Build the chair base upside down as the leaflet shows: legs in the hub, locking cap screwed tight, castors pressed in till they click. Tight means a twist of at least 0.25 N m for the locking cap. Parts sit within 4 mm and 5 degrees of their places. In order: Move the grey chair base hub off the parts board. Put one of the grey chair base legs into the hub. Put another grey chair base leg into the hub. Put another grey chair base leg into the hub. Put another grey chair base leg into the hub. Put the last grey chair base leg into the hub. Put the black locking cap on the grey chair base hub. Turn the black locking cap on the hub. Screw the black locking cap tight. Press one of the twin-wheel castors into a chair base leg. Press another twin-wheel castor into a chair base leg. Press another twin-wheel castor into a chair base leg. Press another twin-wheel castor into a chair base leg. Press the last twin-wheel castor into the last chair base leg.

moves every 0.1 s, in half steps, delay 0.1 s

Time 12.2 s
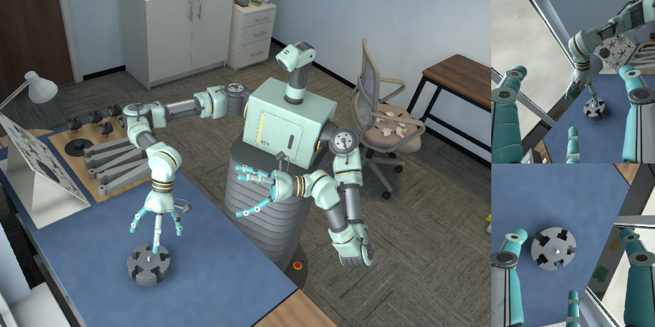C542 R463747437493589455421468448142t500418647i571541647m429541647e436705526 L523701451400507494495504600142t500582647i571459647m429459647e622751438

R488478526515512506500e507480487
R491480522513510505500e507480487
R491482520511508505500e507482487
R494484517509508504500e504488493
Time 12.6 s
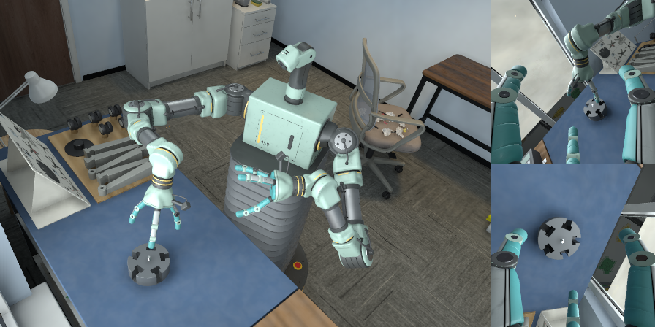C542 R461744441488592463418470451142t500418647i571541647m429541647e436701525 L523701451400507494495504600142t500582647i571459647m429459647e622751438

R495486513507506504500
R498488510
R500494508504502501500
hold
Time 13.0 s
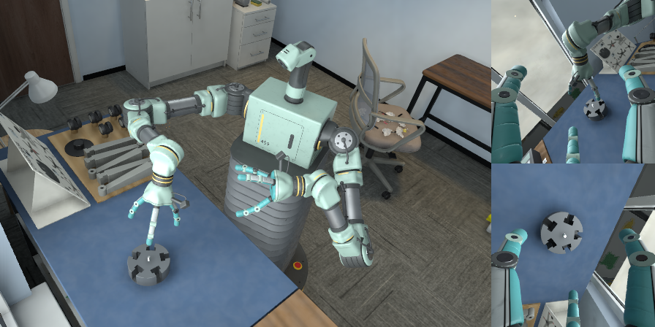C542 R460743443486593467417470453142t500418647i571541647m429541647e436698524 L523701451400507495495504600142t500582647i571459647m429459647e622751439

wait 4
R501496502
R503494503
hold
hold
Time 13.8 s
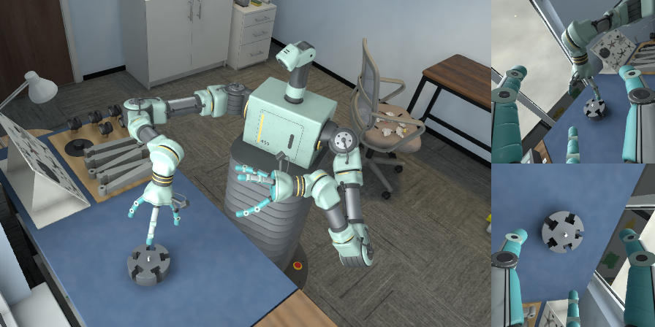C542 R460742443485594468417471452142t500418647i571541647m429541647e437698524 L523701451400507494495504600142t500582647i571459647m429459647e622751439

R501496502
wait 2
R499514496507500497500 L515498487500494500500
R495536488516500494500 L530498470500490500500
R491566479530500487500 L549498448500482500500
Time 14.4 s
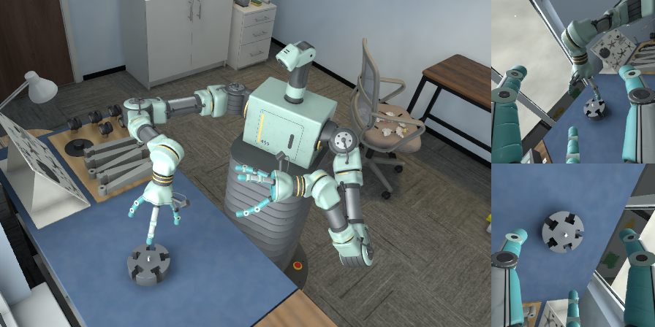C542 R460742443486594468417471452142t500418647i571541647m429541647e437698524 L523701451400507494494504600142t500582647i571459647m429459647e623751439

R487588470539500483500 L566498431500476500500
R486604466544500480500 L578498422500472500500e581498515
R485608468542500481500 L585498419500468500500e584498520
R491594477530500487500 L588496422500468500500e585498524
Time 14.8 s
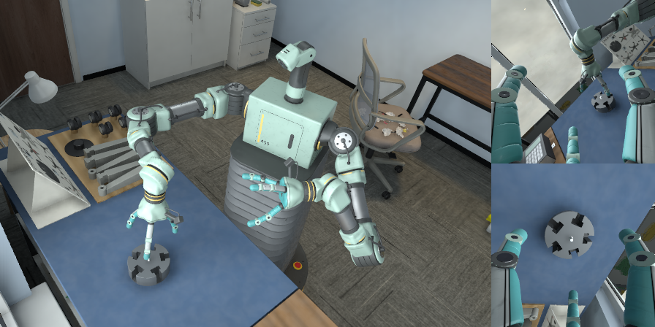C542 R458755439493599486415487448142t500418647i571541647m429541647e442702515 L532701441402508483483504599142t500582647i571459647m429459647e633750440

R495574488518500492500 L592496425500466500500e585494531
R498546500 L595496430498466500500e584494536
R499524504 L598496435498466500500
L597496439498468500500
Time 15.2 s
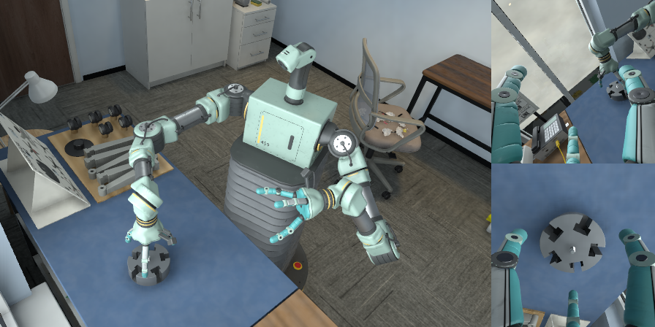C542 R457768436500600500415500448142t500418647i571541647m429541647e448709507 L546701428406508466467504594142t500582647i571459647m429459647e647749445

R500502502 L595498445500468500500
L583498452500472500500
L568498463500476500500
L542496477
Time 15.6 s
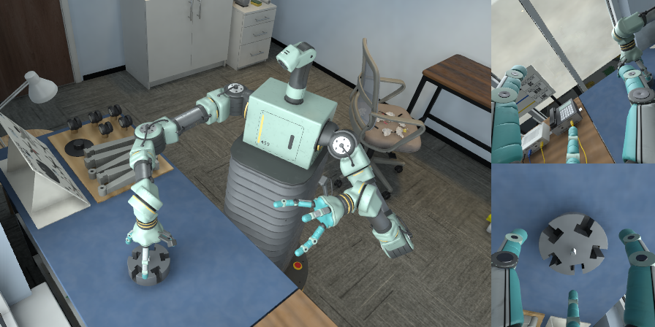C542 R457770436500600500415500448142t500418647i571541647m429541647e449710507 L561701418413508451451504587142t500582647i571459647m429459647e659748451

L523496489
L509496498
hold
hold
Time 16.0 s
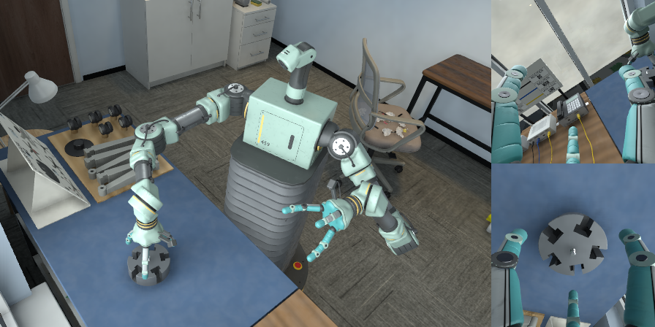C542 R457770436500600500415500448142t500418647i571541647m429541647e449710507 L567701415416507446446504584142t500582647i571459647m429459647e663748454

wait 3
R499496504 L499496506
hold
hold
R499498504 L499496504
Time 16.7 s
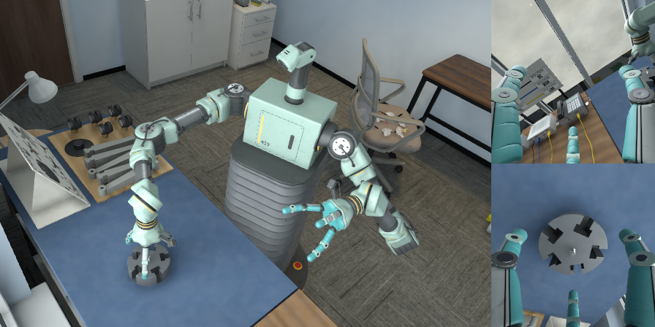C542 R457769436500600500415500448142t500418647i571541647m429541647e449710507 L567701415416508446446504584142t500582647i571459647m429459647e663748454

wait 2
R499516504
R497532505
R497546505
R499548506
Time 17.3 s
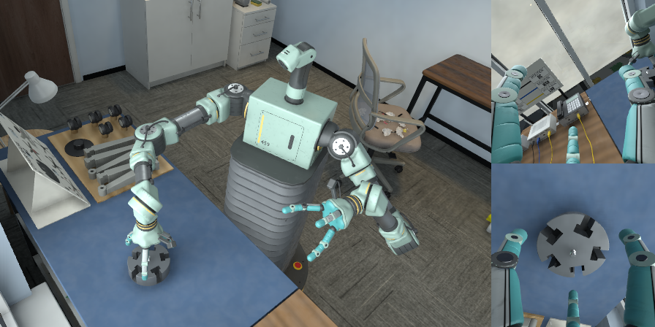C542 R457772437500600500415500448142t500418647i571541647m429541647e449711507 L567701415416508446446504584142t500582647i571459647m429459647e663747454

R499544504
R501538504
R501534504
R501528504
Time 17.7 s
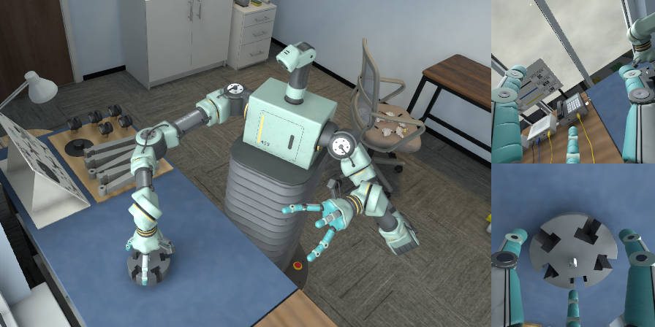C542 R457780437500600500415500448142t500418647i571541647m429541647e449716507 L567701415416508446446504584142t500582647i571459647m429459647e663747454

R499520504
hold
R500502502
hold
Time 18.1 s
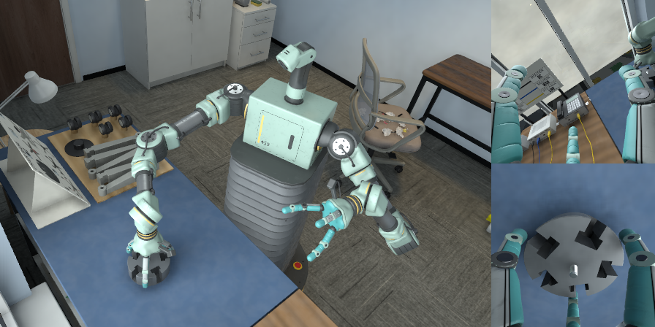C542 R457783437500600500415500448142t500418647i571541647m429541647e450718507 L567701415416508446446504584142t500582647i571459647m429459647e663747454

hold
Rt500504500i497498500m503498500
Rt500512500i490494500m510494500
Ri490494500m510494500
Rt500510500i491495500m509495500
Rt500502502i494497502m506497502
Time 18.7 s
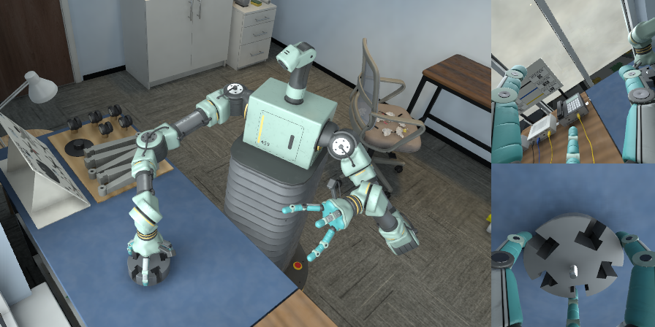C542 R457783437500600500415500448132t500426646i564537646m436537646e450718507 L567701415416508446446504584142t500582647i571459647m429459647e663747454

Rt500515504i478487504m522487504
Rt500528504i462478502m538478502
Rt500532502i458476500m542475500
hold
Rt500531502
hold
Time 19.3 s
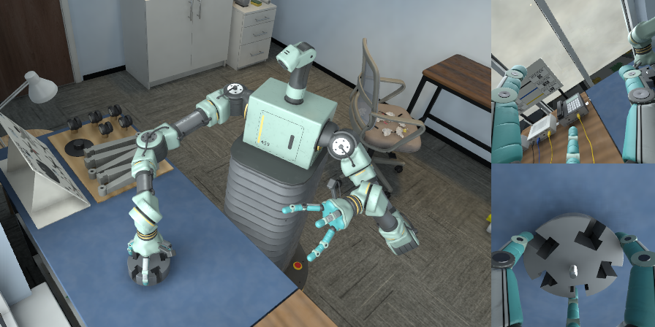C542 R457783437500600500415500448129t500427648i562536647m437536647e450718507 L567701415416508446446504584142t500582647i571459647m429459647e663747454

Ri459475499m542475499
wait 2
R498480500
R495462497
R486448490498498500500
R483444492498496500500
R497454528500492500500
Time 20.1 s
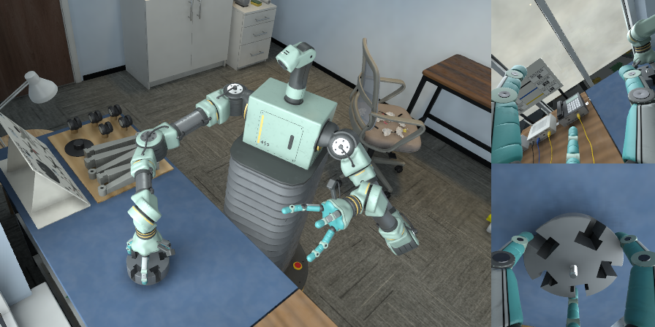C542 R456780436500600500415500447129t500427648i563536647m437536647e450716507 L566701415416508446446504584142t500582647i571459647m429459647e663747454

R520470573500490500500
R538482616500488500500 L501496504
R549490639500486498500
R555500641500488498500
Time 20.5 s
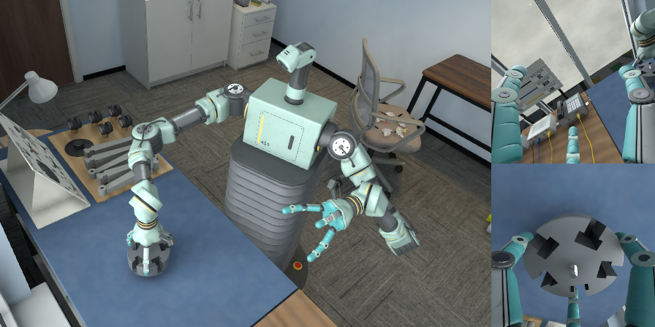C542 R457775443499600500417499444129t500427648i563536647m437536647e444713513 L567701415416508446446504584142t500582647i571459647m429459647e663747454

R558508629
R552520601e474522556
R541528569502498499500e488530534
R525532541e495530519
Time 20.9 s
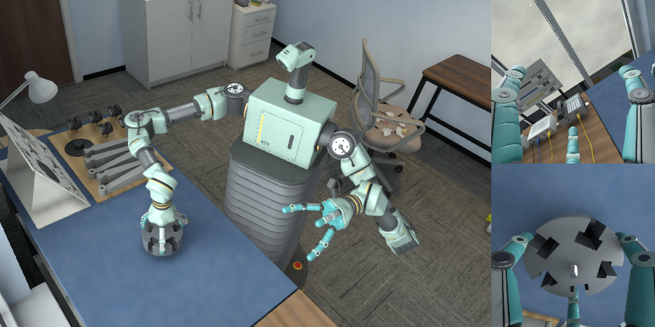C542 R465777463500600499421499439129t500427648i563536647m437536647e436713527 L566701415416508446446504584142t500582647i571459647m429459647e663747454

R513530522e500524508
R505522512e501516504
Re502508499
hold
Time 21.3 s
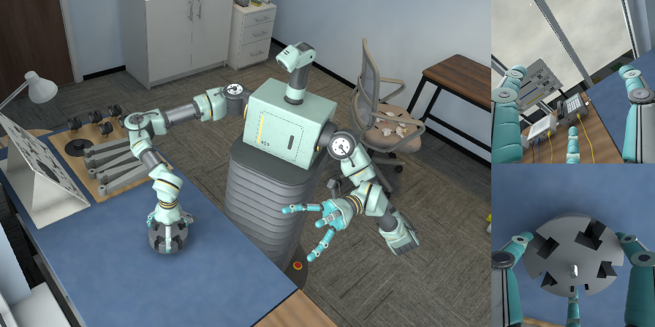C542 R468782468500600500421500439129t500427648i563536647m437536647e435718530 L566701415416508446446504584142t500582647i571459647m429459647e663747454

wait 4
R500494500
hold
Rt500530502m542474499
hold
hold
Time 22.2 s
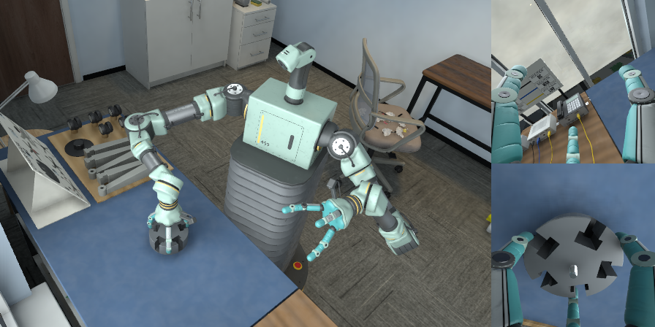C542 R468783468500600500421500439130t500427648i563536647m437536647e435718530 L566701415416508446446504584142t500582647i571459647m429459647e663747454

R501498502t500518503i475485503m525484503
Rt500503501i496497501m504497501
Rt500499500i501501500m499501500
R501498502t500498500i502501500m498501500
Rt500497500i503501500m498501500
Rt500494500i505502500m495503500
Rt500494499i505503500
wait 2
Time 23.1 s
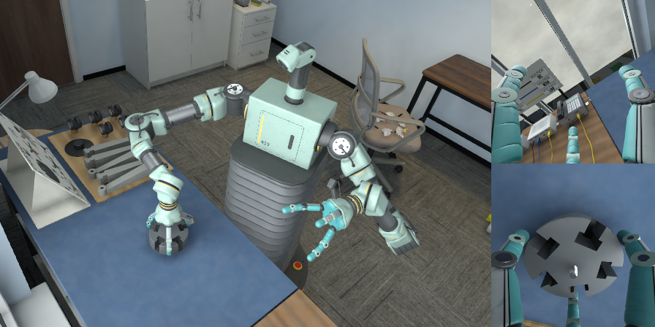C542 R469783468500600500421500439142t500420647i569540647m430540647e435718530 L567701415416508446446504584142t500582647i571459647m429459647e663747454

R500498502m499500500
R500492502
R500476502
R500456502
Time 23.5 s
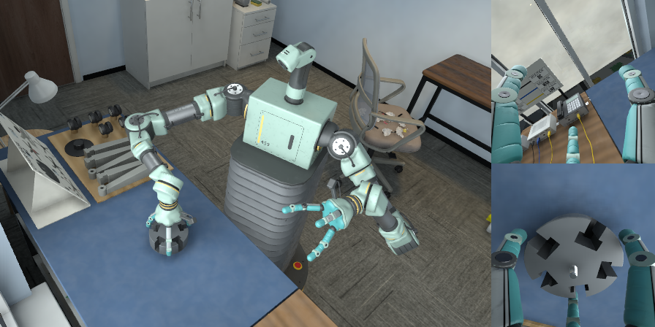C542 R469783468500600500421500439142t500418646i571541647m429541646e435718529 L567701415416508446446504584142t500582647i571459647m429459647e663747454

R500436502i501500500
R501426502
R501428502
R501442502
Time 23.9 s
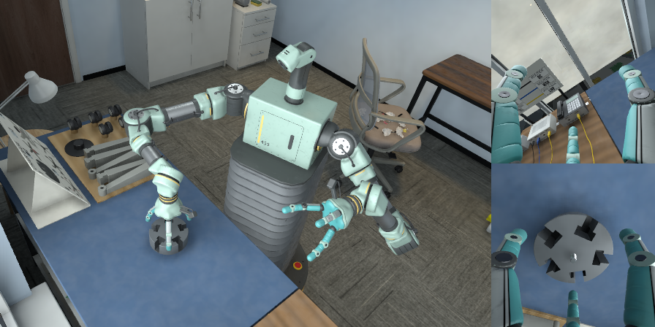C542 R469774468500600500421500439142t500418646i571541647m429541646e434713529 L567701415416508446446504584142t500582647i571459647m429459647e663747454

R499464504
R500480502
hold
hold
